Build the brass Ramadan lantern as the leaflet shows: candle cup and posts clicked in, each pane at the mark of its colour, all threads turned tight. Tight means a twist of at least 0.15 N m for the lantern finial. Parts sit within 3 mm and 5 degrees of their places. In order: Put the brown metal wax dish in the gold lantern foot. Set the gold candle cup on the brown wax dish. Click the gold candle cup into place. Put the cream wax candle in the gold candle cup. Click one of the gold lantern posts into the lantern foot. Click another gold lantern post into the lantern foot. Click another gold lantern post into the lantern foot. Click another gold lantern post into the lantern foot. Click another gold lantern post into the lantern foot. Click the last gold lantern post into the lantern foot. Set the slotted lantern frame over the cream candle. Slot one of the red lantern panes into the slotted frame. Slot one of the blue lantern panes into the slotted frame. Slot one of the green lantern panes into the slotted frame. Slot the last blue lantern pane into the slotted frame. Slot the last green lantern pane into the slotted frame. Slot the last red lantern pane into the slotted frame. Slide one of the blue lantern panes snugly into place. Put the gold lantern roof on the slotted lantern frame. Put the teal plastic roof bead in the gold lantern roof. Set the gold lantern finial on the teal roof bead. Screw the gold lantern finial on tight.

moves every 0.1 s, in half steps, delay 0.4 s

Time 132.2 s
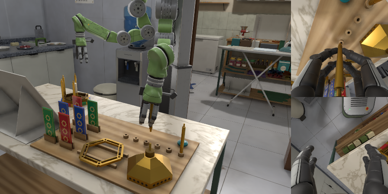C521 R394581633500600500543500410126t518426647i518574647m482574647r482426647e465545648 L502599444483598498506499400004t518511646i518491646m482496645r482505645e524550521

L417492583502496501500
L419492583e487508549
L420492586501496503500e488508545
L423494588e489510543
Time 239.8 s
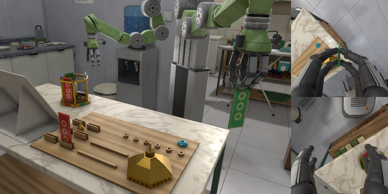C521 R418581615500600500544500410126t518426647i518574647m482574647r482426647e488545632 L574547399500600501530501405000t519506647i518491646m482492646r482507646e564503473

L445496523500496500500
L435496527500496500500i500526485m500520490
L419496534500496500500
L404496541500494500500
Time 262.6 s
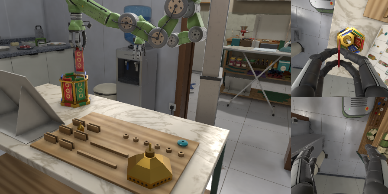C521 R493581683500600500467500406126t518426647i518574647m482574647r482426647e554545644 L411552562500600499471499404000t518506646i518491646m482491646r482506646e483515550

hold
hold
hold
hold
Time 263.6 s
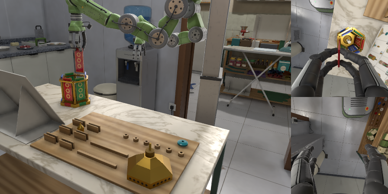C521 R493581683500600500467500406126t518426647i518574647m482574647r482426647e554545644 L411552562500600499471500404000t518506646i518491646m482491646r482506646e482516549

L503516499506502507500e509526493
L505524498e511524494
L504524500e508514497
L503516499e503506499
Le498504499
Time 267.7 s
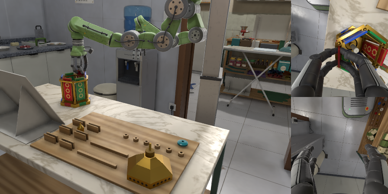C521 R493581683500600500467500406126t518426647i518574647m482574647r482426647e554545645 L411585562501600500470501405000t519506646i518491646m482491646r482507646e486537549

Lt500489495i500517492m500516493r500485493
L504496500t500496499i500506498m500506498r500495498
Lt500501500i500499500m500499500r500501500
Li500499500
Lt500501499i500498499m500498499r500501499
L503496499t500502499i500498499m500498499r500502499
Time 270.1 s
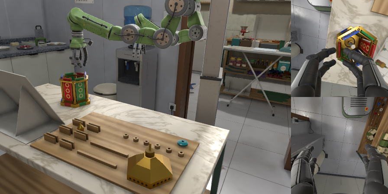C521 R493578683500600500467500406126t518426647i518574647m482574647r482426647e554542644 L411574562501600501470501405018t519517647i518483647m482483647r482516647e485529549

hold
hold
L503498499
hold
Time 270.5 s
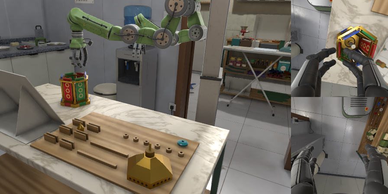C521 R493578683500600500467500406126t518426647i518574647m482574647r482426647e554542644 L411574562501600501470501405018t519517647i518483647m482483647r482516647e485529549

hold
L509500493500518500500
L516500487500538500500
L523500481500556500500
L525500476499568502500
L528502473499576502500
L528502473500576500500
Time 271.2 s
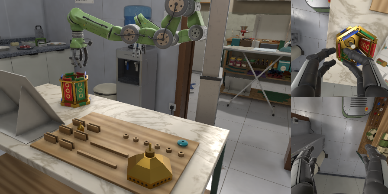C521 R493578683500600500467500406126t518426647i518574647m482574647r482426647e554542644 L412574561501600500458501409018t519517647i518483647m482483647r482516647e487529548

L527502476500572500500
L524502479500566500500
L518500483498548499500
L513500490498530499500
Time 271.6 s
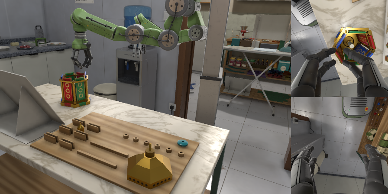C521 R493578683500600500467500406126t518426647i518574647m482574647r482426647e554542644 L418574556500600500419500442018t519517647i518483647m482483647r482517647e493528545

L509500495500516500500
hold
L503498499500502500500
hold
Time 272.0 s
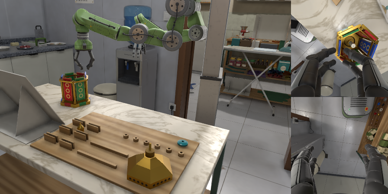C521 R493578683500600500467500406126t518426647i518574647m482574647r482426647e554542645 L421575552500600500403500475018t519517647i518483647m482483647r482517647e497527544

hold
L502500494503500499500
L504502491506500500500
L503504488508502501500
L503504488506502500500
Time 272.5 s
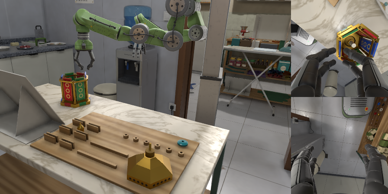C521 R493578683500600500467500406126t518426647i518574647m482574647r482426647e554542645 L421575552500600500402500478018t519517647i518483647m482483647r482517647e497527544

L503508493504500500500
L503514497
L503524499
L502530501
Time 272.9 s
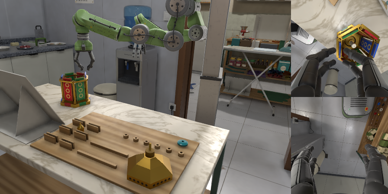C521 R493578683500600500467500406126t518426647i518574647m482574647r482426647e554542645 L422576550500600504402501479018t519517647i518483647m482483647r482517647e497528542

L503530499
L503522499
L503512499
hold
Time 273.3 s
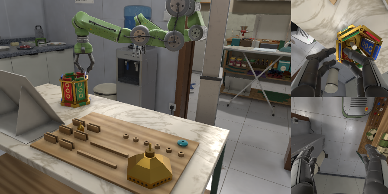C521 R493578683500600500467500406126t518426647i518574647m482574647r482426647e554542645 L422580550500600506402501478018t519517647i518483647m482483647r482517647e498531542

hold
Lt500497500i500503500m500503500r500497500
Lt500495500i500505500m500505500r500495500
Lt500495500i500505500m500505500r500495500
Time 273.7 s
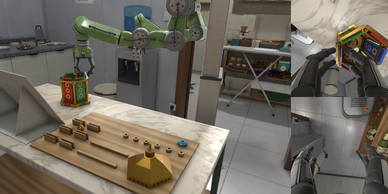C521 R493578683500600500467500406126t518426647i518574647m482574647r482426647e554542645 L422584550500600506402501478018t519517647i518483647m482483647r482517647e498533542

Lt500495500i500506500m500505500r500495500
Lt500495500i500506500m500505500r500495500
Lt500495500i500506500m500505500r500495500
Lt500499500i500501500m500505500r500495500
Lt500496498i500506497m500506498r500495498
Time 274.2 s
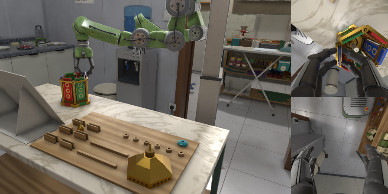C521 R493578683500600500467500406126t518426647i518574647m482574647r482426647e554542645 L422584550500600506402501478008t519512647i518488647m482488647r482512647e498533542

Lt500490495i500515492m500514493r500486493
Lt500484492i500523488m500521488r500479488
Li500523487m500522487r500477487
L502496501497500501500i500523488r500478488
L503496503494500500500m500521488
L502496505492498499500
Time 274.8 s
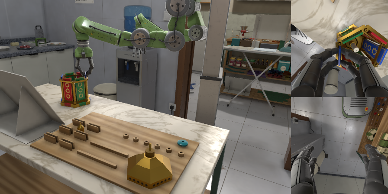C521 R493578683500600500467500406126t518426647i518574647m482574647r482426647e554542645 L422584550500600506402501478000t519508646i518492646m482492647r482508647e498533542

L501498507494498500500t500485492i500522488
L503502503496500500500
L502504501
L503506499
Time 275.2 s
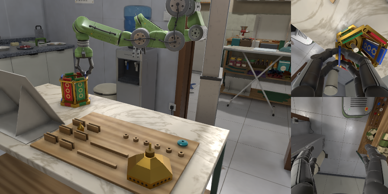C521 R493578683500600500467500406126t518426647i518574647m482574647r482426647e554542645 L422584550500600503402501478000t519508646i518493646m482492646r482508646e498532543

L503508499
hold
hold
hold
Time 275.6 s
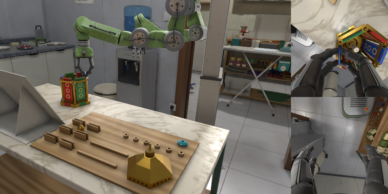C521 R493578683500600500467500406126t518426647i518574647m482574647r482426647e554542645 L422584551500600500402500478000t519508646i518493646m482492646r482508646e498533543

Lt500492497i500512495m500511495r500488495
L502496501t500499500i500501500m500501500r500499500
Lt500501500i500499500m500499500r500501500
Lt500501500i500499500m500499500r500501500
L503498499t500502499i500499499m500499499r500502499
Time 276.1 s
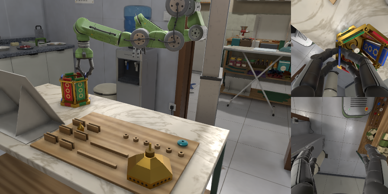C521 R493578683500600500467500406126t518426647i518574647m482574647r482426647e554542645 L422585551500600500402500478000t519508646i518492646m482492646r482508646e498533543

L503496499t500502499i500498499m500498499r500502499
L503480499t500506500i500494500m500494500r500506500
Re497502501 L503464499t500503500i500497500m500497500r500503500e497474501
L503458499t500507500i500493500m500493500r500507500
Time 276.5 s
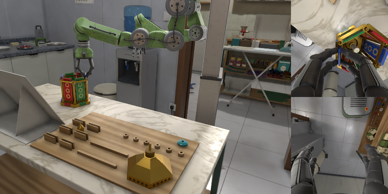C521 R493578683500600500467500406126t518426647i518574647m482574647r482426647e554542645 L422585551500600500402500478004t519510647i518490647m482490647r482510647e498533543

L503464499t500511500i500489500m500489500r500511500
L503480499t500515500i500484500m500484500r500516500
Li500487500
hold
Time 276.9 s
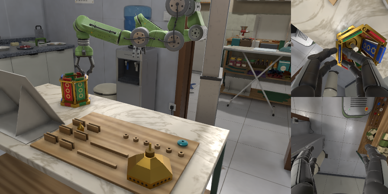C521 R493578683500600500467500406126t518426647i518574647m482574647r482426647e554542645 L422580551500600500402500478013t519515646i518486647m482486646r482514646e498529543

L502498501
hold
hold
B501500499
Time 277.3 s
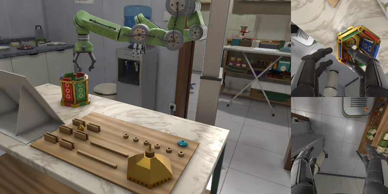C521 R493578683500600500467500406126t518426647i518574647m482574647r482426647e554542645 L422577551500600500402500478043t519530646i518471647m482471646r482529646e497528543

B503500498
B504500497
hold
hold
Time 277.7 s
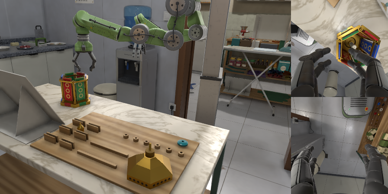C521 R493578683500600500467500406126t518426647i518574647m482574647r482426647e554542645 L422577551500600500402500478045t519530646i518469646m482469646r482531646e497528543

hold
hold
R504500500 L504500500
R502508501e497510503 L502508501e496510500
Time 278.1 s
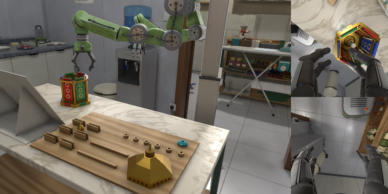C521 R492578684500600500467500406126t518426647i518574647m482574647r482426647e553542645 L420577552500600500402500478045t519530646i518469646m482469646r482531646e496528544

R500518500e497518501 L500518500e496518500
R500518500e497518501 L500518500e497518501
R501508498
R503500499
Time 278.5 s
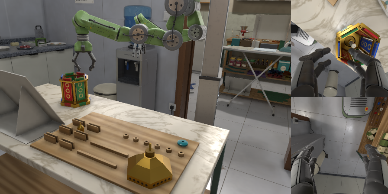C521 R493579684500600500467500406126t518426647i518574647m482574647r482426647e553543645 L421578552500600500402500478045t519530646i518469646m482469646r482531646e496528544

hold
hold
hold
L506500481500492500500
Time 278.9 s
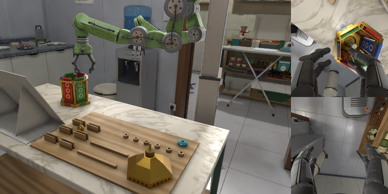C521 R492581684500600500467500406126t518426647i518574647m482574647r482426647e553545645 L420580552500600500402500478045t519530646i518469646m482469646r482531646e496531544

L511500461502482501500
L519500443504470502500
L525500428504462502500
L530500411502456501500e522520468
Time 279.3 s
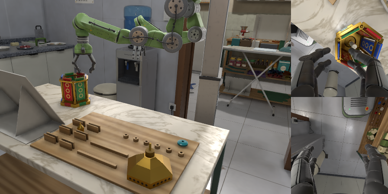C521 R492581684500600500467500406126t518426647i518574647m482574647r482426647e553545645 L421580551500600500403500477045t519530646i518469646m482469646r482531646e496531544

Re497500501 L534500400502450501500e522526466
L536500396504446502500
L538500397504444502500
L540502397504444502500
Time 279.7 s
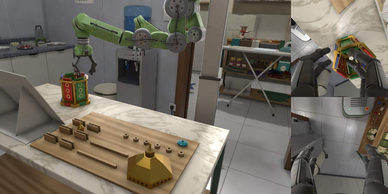C521 R492581684500600500467500406126t518426647i518574647m482574647r482426647e553545645 L425580537499600502412500453046t519530646i518469646m482469646r482531646e501534538

L542502396501446503500
L544500397501446503500
L545500400501444503500
L547500400501444503500
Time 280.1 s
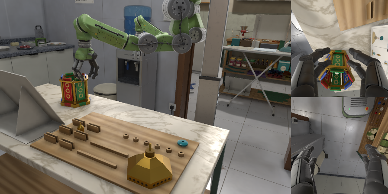C521 R492581684500600500467500406126t518426647i518574647m482574647r482426647e553545645 L432580515496600505437501422046t519530646i518469646m482469646r482531646e507538531

L549500401498444504500
L552500404498444504500
L554502405498444504500e520504478
L554500405498446504500e518498477
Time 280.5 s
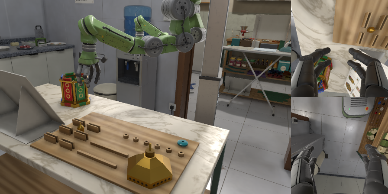C521 R492581684500600500467500406126t518426647i518574647m482574647r482426647e553545645 L441581494491600504473501404046t519530646i518469646m482469646r482531646e512541525

L556500404498446504500
L557500407498444504500
L557500407497444503500
L559500407497444503500
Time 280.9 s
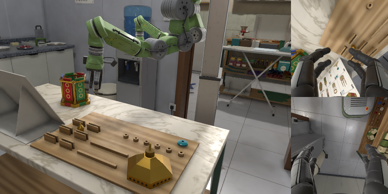C521 R492581684500600500467500406126t518426647i518574647m482574647r482426647e553545645 L452581473488599499513501401046t519530646i518469646m482469646r482531646e516543520

L563500409497444503500
L564500412495444502500
L566500412495446502500
L565500414495446502500
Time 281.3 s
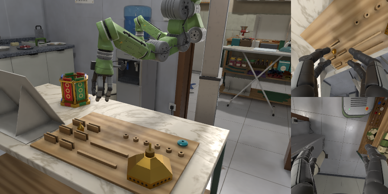C521 R492581684500600500467500406126t518426647i518574647m482574647r482426647e553545645 L463582453487599493551501414046t519530646i518469646m482469646r482531646e518544514

L567500415495444502500
L569500416495444502500
L571498416493444501500
L572500419493446501500
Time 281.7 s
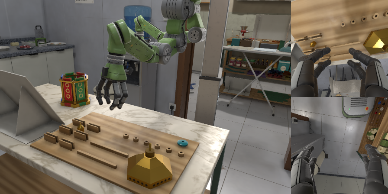C521 R492581684500600500467500406126t518426647i518574647m482574647r482426647e553545645 L477582435489598486580501441046t519530646i518469646m482469646r482531646e520546506

L572502419494446500500
L574504420494446500500
L573504422494446500500
L570512429494450500500
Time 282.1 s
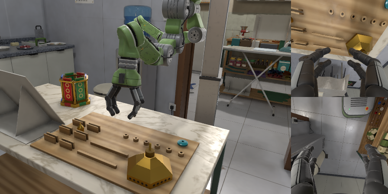C521 R492581684500600500467500406126t518426647i518574647m482574647r482426647e553545645 L491582417495598480597501477046t519530646i518469646m482469646r482531646e522546497

L561518441494456498500
L540524465496472498500
L517526485498488499500
L505522498497496501500
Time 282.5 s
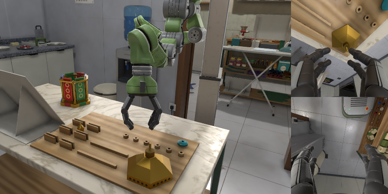C521 R492581684500600500467500406126t518426647i518574647m482574647r482426647e553545645 L506584400504597476599500516046t519530646i518469646m482469646r482531646e524543486

L502512501
L501504503
hold
hold
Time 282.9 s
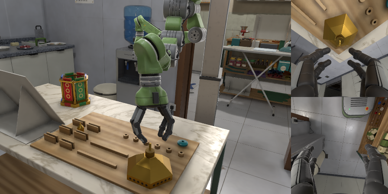C521 R492581684500600500467500406126t518426647i518574647m482574647r482426647e553545645 L512589395507597476596500529046t519530646i518469646m482469646r482531646e525544483

hold
hold
hold
L500498504
hold
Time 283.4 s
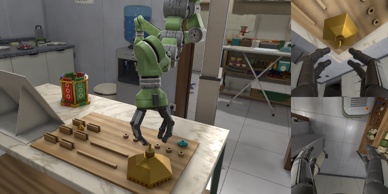C521 R492581684500600500467500406126t518426647i518574647m482574647r482426647e553545645 L511590395507597475596500529046t519530646i518469646m482469646r482531646e526544484

hold
hold
L501508503
L501520503
L503540503
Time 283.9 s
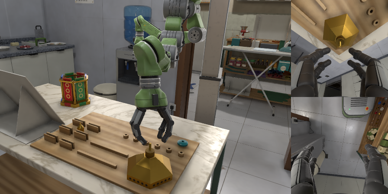C521 R492581684500600500467500406126t518426647i518574647m482574647r482426647e553545645 L511590395507597475596500529046t519530646i518469646m482469646r482531646e526545484

L503552503
L503552503
L502540501
L502522501
hold
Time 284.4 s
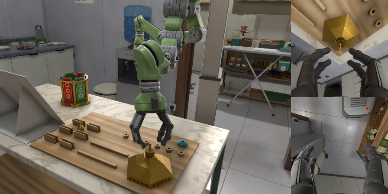C521 R492581684500600500467500406126t518426647i518574647m482574647r482426647e553545645 L511596395507597476596500529046t519530646i518469646m482469646r482531646e526547485

hold
Lt500498500i500503500m500502500r500498500
Lt500492500i500508500m500508500r500492500
Lt500489500i500512500m500511500r500488500
